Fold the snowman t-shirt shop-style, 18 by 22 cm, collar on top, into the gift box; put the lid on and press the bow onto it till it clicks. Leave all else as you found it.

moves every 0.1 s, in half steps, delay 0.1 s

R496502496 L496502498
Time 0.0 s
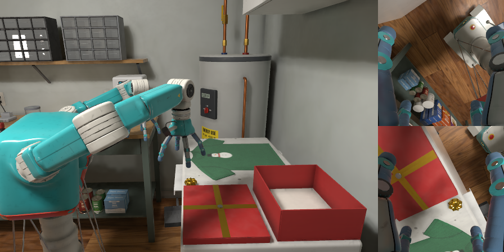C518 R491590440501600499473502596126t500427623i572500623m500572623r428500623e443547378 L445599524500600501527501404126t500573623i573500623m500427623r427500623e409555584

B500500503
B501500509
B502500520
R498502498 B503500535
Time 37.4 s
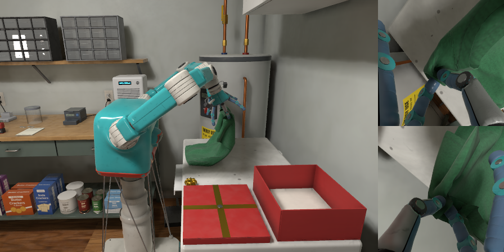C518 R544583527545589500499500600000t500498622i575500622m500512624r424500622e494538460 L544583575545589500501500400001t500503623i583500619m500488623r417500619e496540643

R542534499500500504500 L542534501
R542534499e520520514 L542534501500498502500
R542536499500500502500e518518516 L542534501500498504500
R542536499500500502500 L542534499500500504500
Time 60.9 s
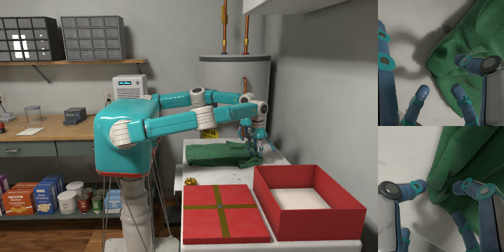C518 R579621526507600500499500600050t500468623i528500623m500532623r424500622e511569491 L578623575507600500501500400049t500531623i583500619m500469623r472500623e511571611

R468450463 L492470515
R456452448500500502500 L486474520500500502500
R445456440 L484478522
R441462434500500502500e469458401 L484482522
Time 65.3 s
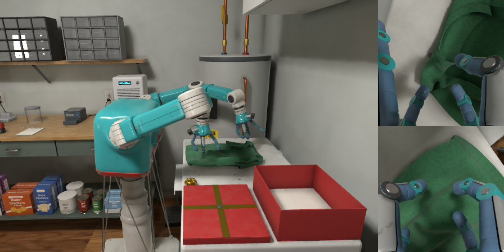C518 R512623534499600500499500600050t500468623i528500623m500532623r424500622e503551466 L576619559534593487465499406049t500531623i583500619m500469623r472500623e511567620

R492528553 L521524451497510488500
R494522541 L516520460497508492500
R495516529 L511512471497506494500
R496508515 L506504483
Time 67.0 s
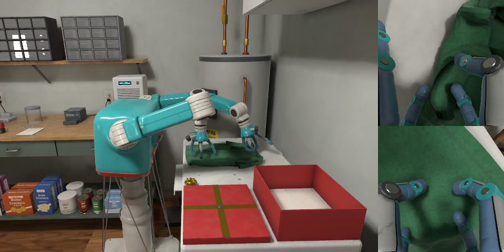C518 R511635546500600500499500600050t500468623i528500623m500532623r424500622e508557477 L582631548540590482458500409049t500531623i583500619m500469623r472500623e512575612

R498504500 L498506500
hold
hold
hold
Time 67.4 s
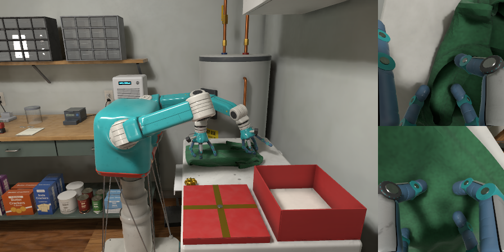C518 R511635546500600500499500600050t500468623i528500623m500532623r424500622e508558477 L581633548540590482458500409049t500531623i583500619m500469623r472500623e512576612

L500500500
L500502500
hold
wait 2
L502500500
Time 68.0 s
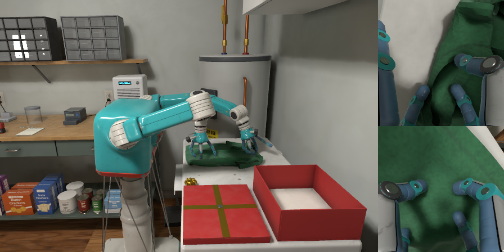C518 R511635546500600500499500600050t500468623i528500623m500532623r424500622e508558477 L582633548540590482458500409049t500531623i583500619m500469623r472500623e512576611

L504500500500500498500
L508500499498500496500
L512500501498500496500
L514500500497500494500
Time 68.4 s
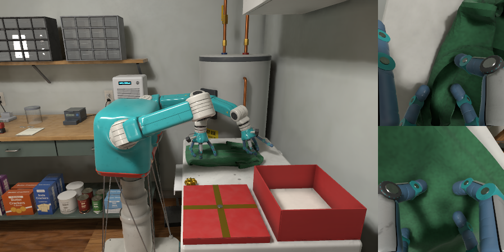C518 R511635546500600500499500600050t500468623i528500623m500532623r424500622e508558477 L584634548541589481458500409049t500531623i583500619m500469623r473500622e512577611

L514498500497500494500r499500501
L514498502497500494500
L516500500497500494500
L516500500497500494500
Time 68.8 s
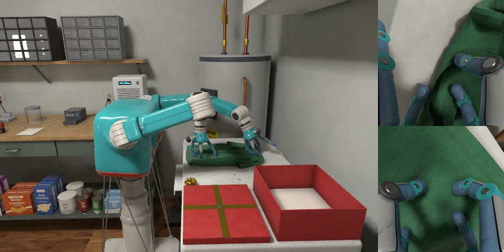C518 R511635546500600500499500600050t500468623i528500623m500532623r424500622e508558477 L587633548545587479458500409049t500531623i583500619m500469623r473500623e512578610

L516500500497500494500
L518498502497500494500
L520498502499500494500
L520498502499500494500
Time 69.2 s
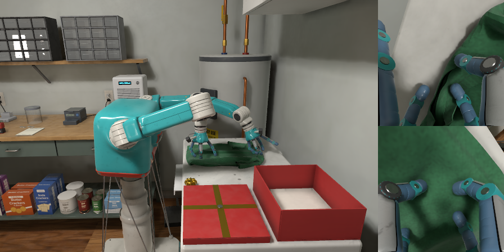C518 R511636546500600500499500600049t500468623i528500623m500532623r424500622e508558477 L591633549548585478458500409049t500531623i583500619m500469623r473500623e512580609

L518496500497500494500
L518496502497500494500
L516496500497500494500
L514496500
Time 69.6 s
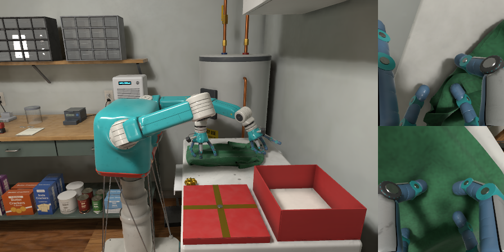C518 R511636546500600500499500600049t500468623i528500623m500532623r424500622e508558477 L595633549551583476458500409049t500531623i583500619m500469623r473500623e512581607

L510498501500500496500
L504498500
hold
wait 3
L504498502498500498500
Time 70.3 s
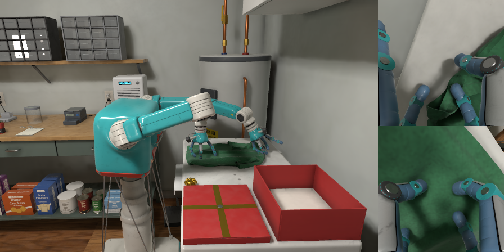C518 R511636546500600500499500600049t500469623i528500623m500532623r424500622e508558477 L596633549552582476458500409049t500531623i583500619m500469623r473500623e511582606

L508498501
L512498501498500496500
L514496500497500494500
L516496500497500494500
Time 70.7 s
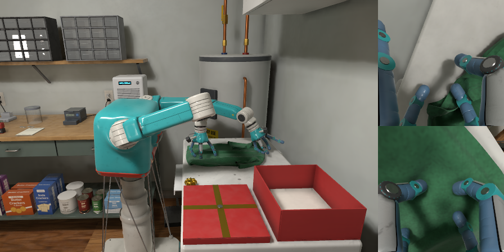C518 R511636546500600500499500600049t500469623i528500623m500532623r424500622e508558477 L599633549554580475458500409049t500531623i583500619m500469623r473500623e511583604

L516496500497500494500
R498500498 L516496498497500494500
L516496500497500494500
L514496500497500494500
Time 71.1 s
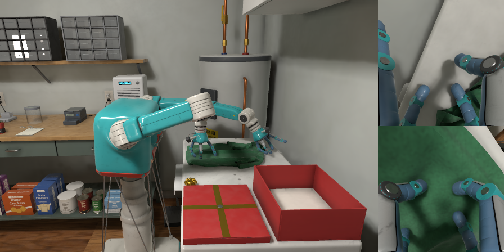C518 R511636546500600501499499600049t500469623i528500623m500532623r424500622e508558477 L603633549557578473458499409049t500531623i583500619m500469623r472500623e510585600

L512496501499500494500
L510496501500500496500
L506496499500500496500
hold
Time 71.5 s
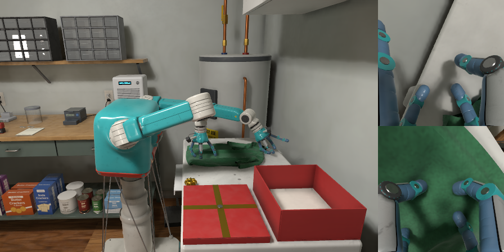C518 R511636546500600501499499600049t500469623i528500623m500532623r424500622e508558477 L605632549560576473458500409049t500531623i583500619m500469623r472500623e509587596

hold
hold
L498482498
R498500500 L496466498500500502500
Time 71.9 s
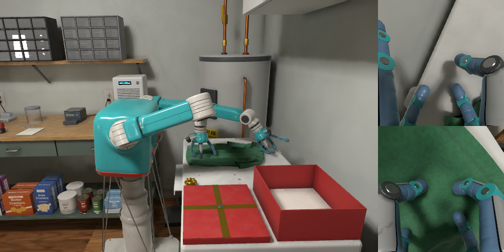C518 R511636546500600501499499600049t500469623i528500623m500532623r424500622e508558477 L605631549560575473458500409049t500531623i583500619m500469623r472500623e509586597

L492454497
L485452496500500502500
L477462492503500506500
L466474488503500508500
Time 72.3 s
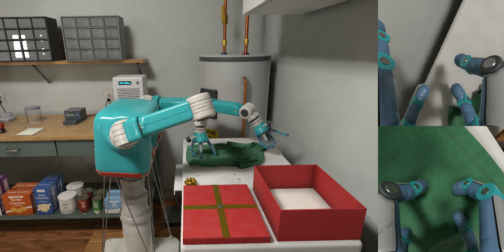C518 R511636546500600500499500600049t500469623i528500623m500531623r424500622e508558477 L603623548558577474458500409049t500531623i583500619m500469623r472500623e510580600

L456484483503500510500
L448486483505500510500
L446490480505500512500
L448494481505500512500
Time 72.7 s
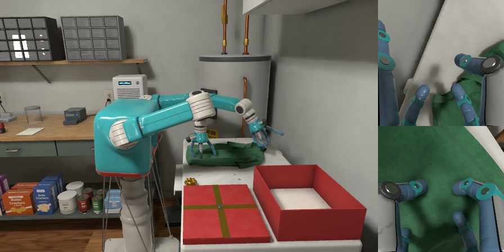C518 R511636546500600500499500600049t500469623i528500623m500531623r424500622e508558477 L592620544552582476459500409049t500531623i583500619m500469623r472500623e511574605

L450504483505500510500
L452510483505500510500
L458514484503500510500
L462516486503500508500
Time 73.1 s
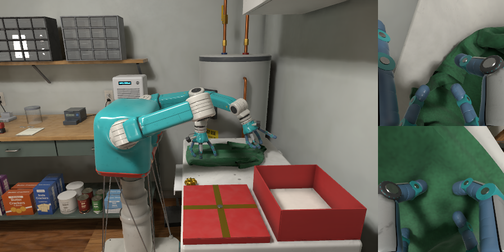C518 R511636546500600500499500600049t500469623i528500623m500531623r424500622e508558477 L582623540546586479459500409049t500531623i583500619m500469623r472500623e510572607

L471516489503500506500
L479510492503500506500
L487506495
hold
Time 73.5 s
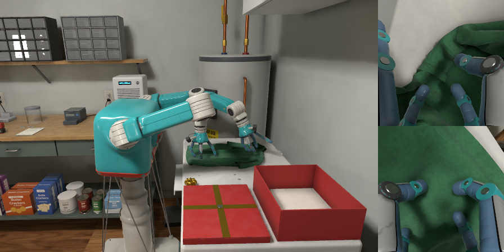C518 R511636546500600500499499600049t500469623i528500623m500531623r424500622e508558477 L578626539543588481459500409049t500531623i583500619m500469623r472500623e510572606

hold
hold
L500502500
L500510498
L500516498
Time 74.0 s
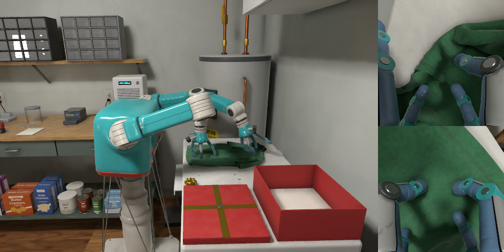C518 R511636546500600500499500600049t500469623i528500623m500531623r424500622e508558477 L578627539543588481459500409049t500531623i583500619m500469623r472500623e511573606

L502518498
L504518500
L504516500
L506514499500502498500
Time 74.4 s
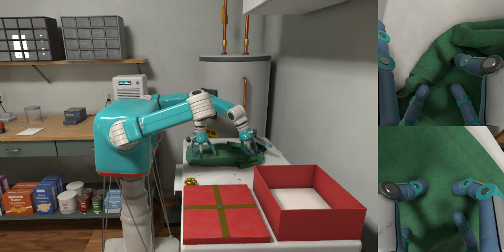C518 R511636546500600500499500600049t500469623i528500623m500531623r424500622e508558477 L579632538543588481459500409049t500531623i583500619m500469623r472500623e511576605

L510510499
L514504500498500496500
L518500500497500494500
L520500502497500494500
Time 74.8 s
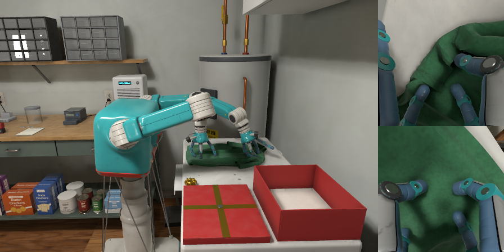C518 R511636546500600500499500600049t500469623i528500623m500531623r424500622e508558477 L582633538545587479458500409049t500531623i583500619m500469623r472500623e511578604

L520498500497500494500
L520498500497500494500
L520498500497502492500
L520498500497502492500
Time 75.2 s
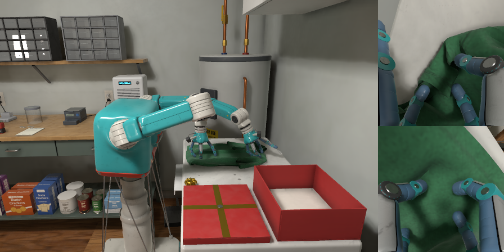C518 R511636546500600500499500600049t500469623i528500623m500531623r424500622e508558477 L586633538548584477458500409049t500531623i583500619m500469623r472500623e510580602

L522498500497500494500
L522498498497500494500
L520498498497502492500
L520498500497502492500
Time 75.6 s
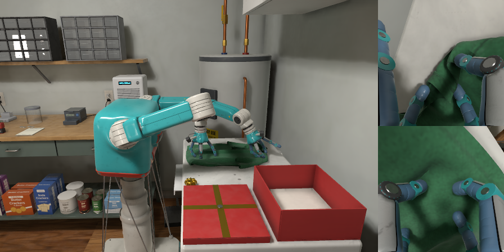C518 R511636546500600500499500600049t500469623i528500623m500531623r424500622e508558477 L591633538552582475457500410049t500531623i583500619m500469623r472500623e510582600

L520498498497502492500
L520496498495502492500
L520496498495502492500
L520498498497502492500
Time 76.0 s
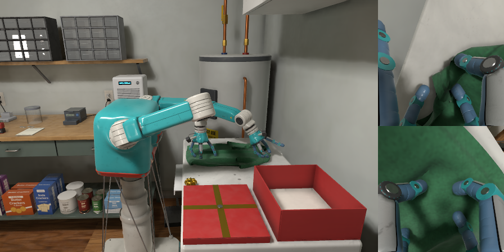C518 R511636546500600500499500600049t500469623i528500623m500531623r424500622e508558477 L596633538556578472456500410049t500531623i583500619m500469623r472500623e509584597

L518496496497504492500
L518498498495504492500
L518498498495502492500
L514496498497502494500
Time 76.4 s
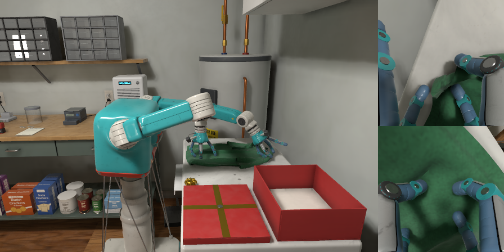C518 R511636546500600500499500600049t500469623i528500623m500531623r424500622e508558477 L600632537559575469454499411049t500531623i583500619m500469623r473500623e508587593

L510498497497502494500
hold
L502498500
hold
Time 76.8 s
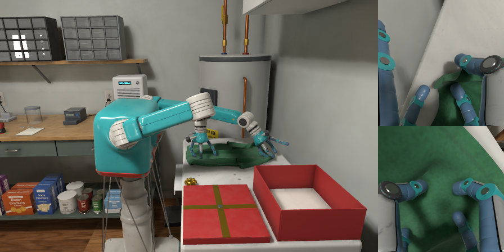C518 R511636546500600500499500600049t500469623i528500623m500531623r424500622e508558477 L601632537560573467453499412049t500531623i583500619m500469623r473500623e506588590

L500498500
hold
L502498500500500498500e495508488
L506498499500502496500e491508489
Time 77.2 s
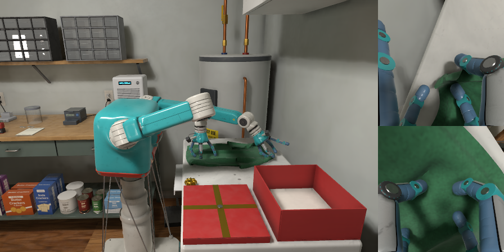C518 R511636546500600500499500600049t500469623i528500623m500531623r424500622e508558477 L602632537560573467453500412049t500531623i583500619m500469623r472500623e506588589

Le495504494
L502498502500500498500
Le498500502
hold
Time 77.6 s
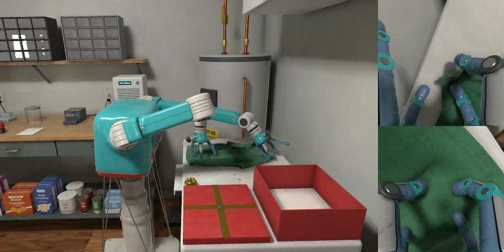C518 R511636546500600500499500600049t500469623i528500623m500531623r424500622e508558477 L602632537561572467452500412049t500531623i583500619m500469623r473500623e506589588

hold
R498486498 L500484502500498500500
R498472498 L500482502
R500476500
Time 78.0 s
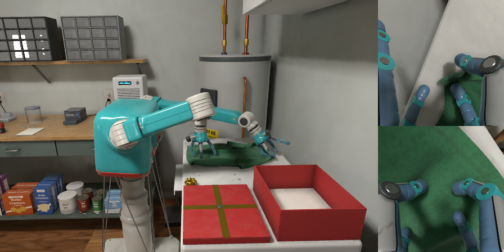C518 R511633545499600500499500600049t500469623i528500623m500532623r424500622e507556476 L602631537561572467453500412049t500531623i583500619m500469623r472500623e506588588

R500488500
L498496500
L498496500
R498498500
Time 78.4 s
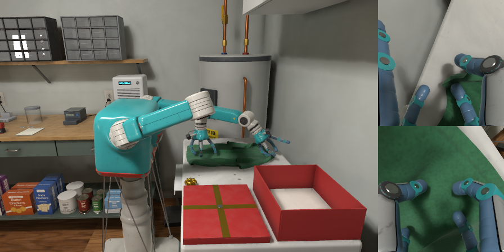C518 R511632545500600500499500600050t500469623i528500623m500532623r424500622e507556476 L602630537561572467453500412049t500531623i583500619m500469623r472500623e506587589

hold
R500498498t500504500i528500503m500495500r479500487 L496496500t500496500i513500490m500504500r472500503
R507496491t500505499i568500486m500492498r480500487 L487494509503498506500t500491497i512500490m500513496r433500486
R517494486t500518493i559500487m500474489r488500492 L476494521503494512500t500497500i511500491m500503500r437500483
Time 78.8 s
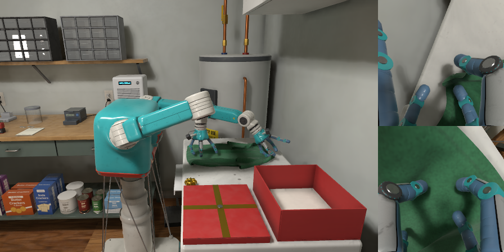C518 R512632545500600500499500600043t500472623i556500626m500528623r410500614e507556475 L602629538561573468454500411041t500527623i591500613m500473623r457500627e508586593

R520494482t500505499i540500482m500493498r494500495 L468502524506492515500t500490497i505500496m500513496r449500483
R528498483t500512495i511500493m500483493r501500501 L463516526506490517500t500482492i501500499m500524488r464500487
R538498482t500492503i507500495m500512505r497500497 L459520529504488520500t500503501i503500497m500496501r464500483
R545498485t500492503i504500497 L455522533504488520500r463500480
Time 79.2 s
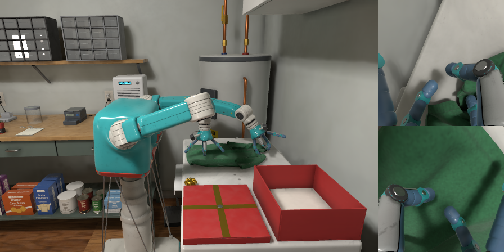C518 R518631541500600500499500600017t500482619i593500611m500513618r406500611e507557472 L594627543554580475461498408012t500515618i594500611m500489617r436500626e511579604

R549498487t500491504r497500498 L453524531502488520500t500512505r462500477
R553498488e502506500 L453526529502488518500r463500474
R557498488 L453528529502490516500r469500472
R561498489 L453524527502490514500r478500474
